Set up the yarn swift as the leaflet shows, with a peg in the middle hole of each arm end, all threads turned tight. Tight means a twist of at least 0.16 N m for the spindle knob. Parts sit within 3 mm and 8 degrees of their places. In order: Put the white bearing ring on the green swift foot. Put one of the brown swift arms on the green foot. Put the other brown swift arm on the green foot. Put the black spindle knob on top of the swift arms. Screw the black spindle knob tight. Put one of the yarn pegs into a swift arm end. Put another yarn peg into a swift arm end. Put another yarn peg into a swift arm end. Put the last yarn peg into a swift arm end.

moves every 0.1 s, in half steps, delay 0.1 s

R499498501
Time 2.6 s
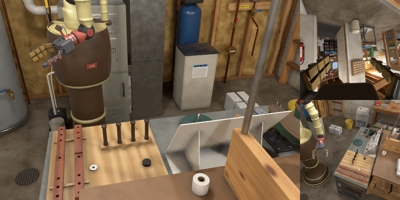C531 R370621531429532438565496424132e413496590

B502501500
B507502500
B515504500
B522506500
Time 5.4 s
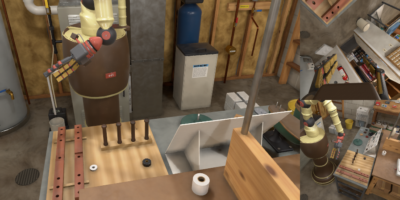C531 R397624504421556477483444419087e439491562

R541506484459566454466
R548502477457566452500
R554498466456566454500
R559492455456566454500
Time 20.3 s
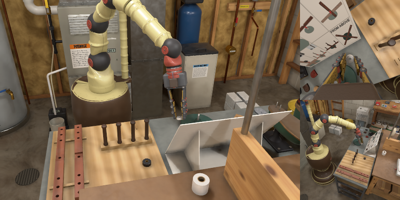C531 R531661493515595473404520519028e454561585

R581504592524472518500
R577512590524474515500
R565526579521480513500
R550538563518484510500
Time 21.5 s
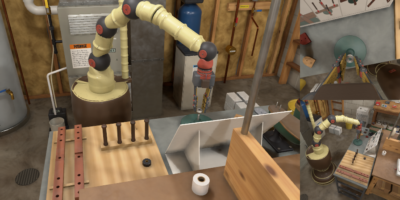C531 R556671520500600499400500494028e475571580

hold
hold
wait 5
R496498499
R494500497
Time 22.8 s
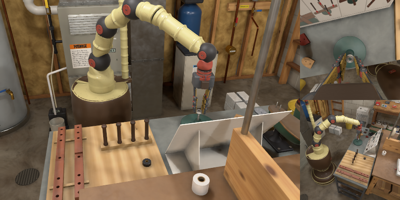C531 R556673520500600500400500494028e475571580

R497508500
R497508500
R499508501
R499508501
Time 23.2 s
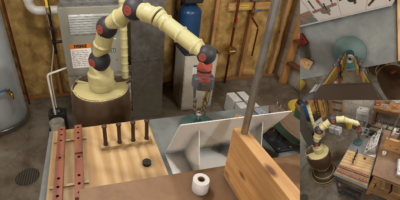C531 R556675519500600500400500494028e476572579

R499508501
R496508501
R496508501
R497508500
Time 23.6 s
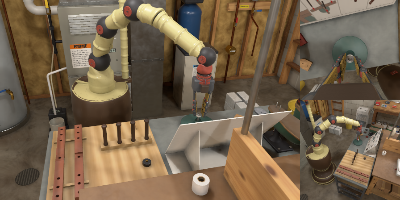C531 R556677519500600500400500494028e476573579

R497508500
R497510500
R497508500
R496508501
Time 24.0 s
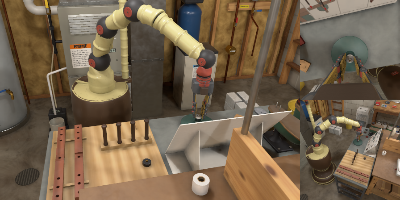C531 R556680519500600500400500494028e477574578

R496506501
R499506501
R499506501
R497504500
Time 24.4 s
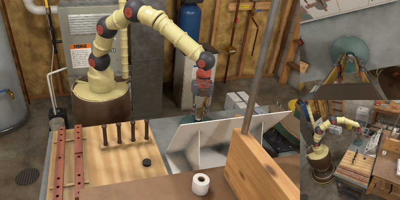C531 R556682519500600499400500494028e477574578

hold
hold
hold
hold
R499496501500500500518
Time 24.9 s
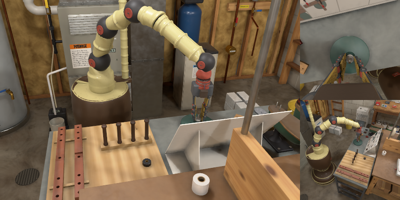C531 R556683519500600500400500494028e477575578

hold
hold
hold
hold
hold
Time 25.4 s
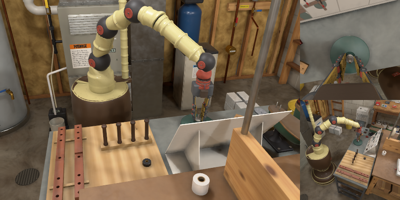C531 R556683519500600500400500494030e477575578

hold
hold
hold
hold
R496478501
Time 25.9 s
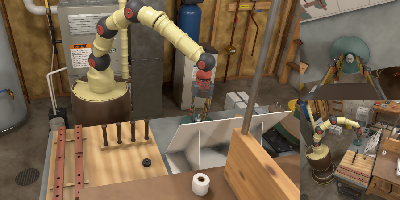C531 R556683519500600500400500494046e477575578

R496456501
R492434497499500499503
R482428490
R456428473497498500500
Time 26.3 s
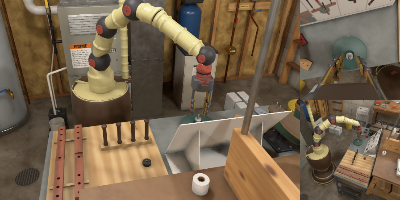C531 R555674519500600499400500494046e475572579

R431432454494496500500
R406438438492496500500
R392446430489496500500
R387454427487496499500
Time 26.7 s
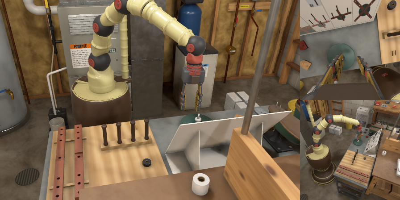C531 R540662509501600495400500492049e466566581

R384460427486496500500
R382468426486496500500
R381476427486494500500
R378482427486494500500
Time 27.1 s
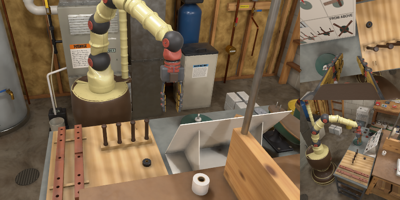C531 R517655494502599486401501489049e453560583

R377488428484496499500
R377494428484496499500
R375500430483494500500
R375508433483494500500
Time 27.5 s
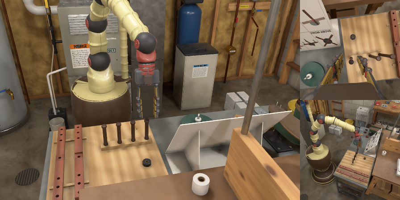C531 R492653479505597476401501485049e442557584

R374514434484496499500
R375520435484496499500
R374524437484496499500
R377532440484494499500
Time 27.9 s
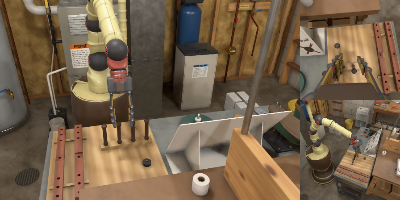C531 R467656466507594466402501481049e433556584

R377536440484496499500
R378544444487496499500
R382552445487496499500
R399554451487496499500
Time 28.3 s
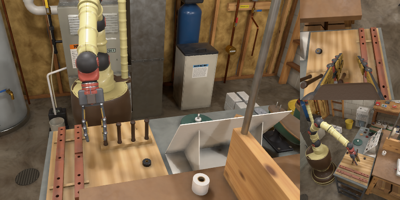C531 R442665454511590458403501477049e426559579

R418556461490498499500
R449548475
R473538485496500501500
R493520493
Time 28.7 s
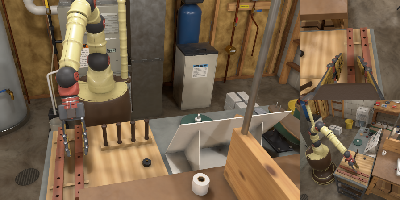C531 R428675446513588454403501475049e421564571

hold
hold
hold
R500498503
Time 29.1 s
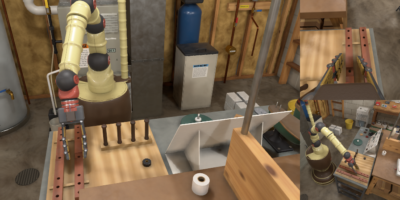C531 R427677446512588453403500476049e420565569

hold
R501498504
R504496504
hold
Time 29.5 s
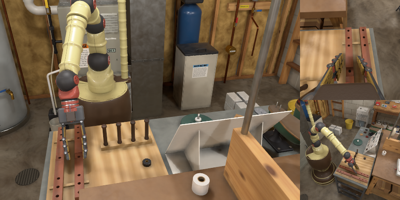C531 R427678446512588453403500476049e420565569

hold
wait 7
R500494503
hold
hold
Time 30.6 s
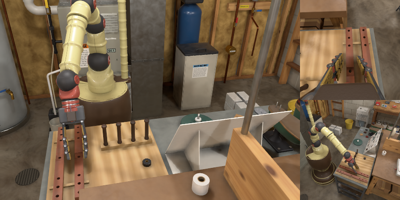C531 R427677446512588453403500476049e420565569

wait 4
R501506501
R503518500
R504532499
R504538499
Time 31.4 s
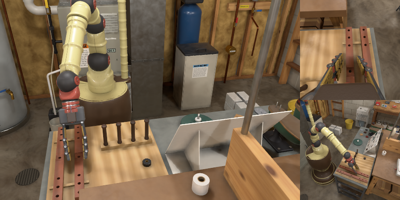C531 R428679446512588453403500476049e421566569

R503534500
R503524500500500500500
hold
R501502501
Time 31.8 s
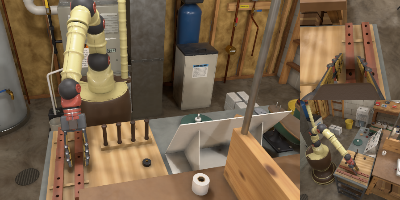C531 R428686445512588453403500476049e421568565

hold
R500498503500500500472
hold
hold
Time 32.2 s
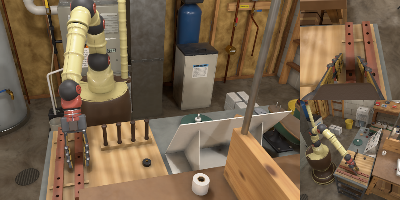C531 R428687445512588454403500476049e421569565

hold
hold
hold
hold
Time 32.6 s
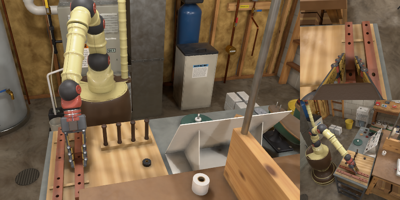C531 R428687445512588454403500476032e421569565

hold
hold
hold
R500478503
R504454504500498500500
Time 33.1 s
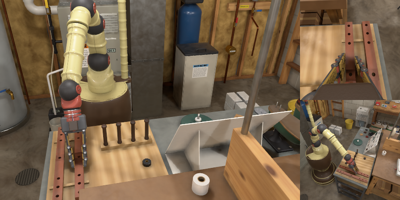C531 R428687445512588454403500476031e421569565

R517422511500486500500
R533402521500474500500
R552396532500466500500
R569402544500460500500
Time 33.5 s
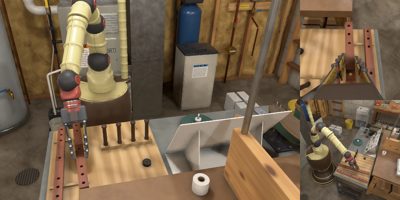C531 R431675447516588455406500467031e421564571

R585416551500456500500
R591426553501452499500
R594438556501452499500
R596444556501450499500
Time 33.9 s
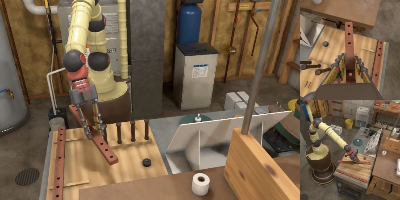C531 R447658456528588461419499441031e423559580

R596454559501450499500
R596462559501450499500
R595472558501452499500
R595476558501452499500
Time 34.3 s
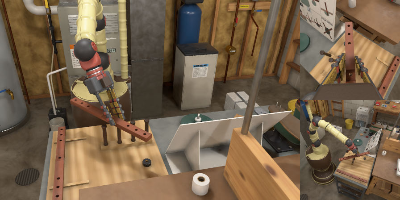C531 R466649467539588473443500418031e426557585

R595482558501450499500
R594486559500450500500
R594492559500450500500
R592496558501452499500
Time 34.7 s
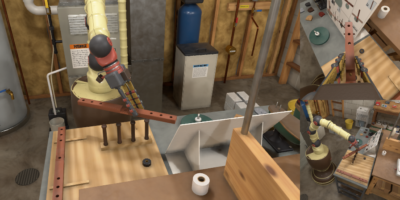C531 R485646478546588487474500403031e430557585

R592500558501452499500
R591504559501452499500
R592506560500450497500
R591508562500450497500
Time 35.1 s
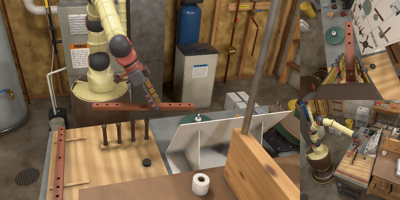C531 R504647489547588504508500400031e436558582

R594512562501452499500
R592514563501452499500
R594518565501452499500
R595518566500452497500
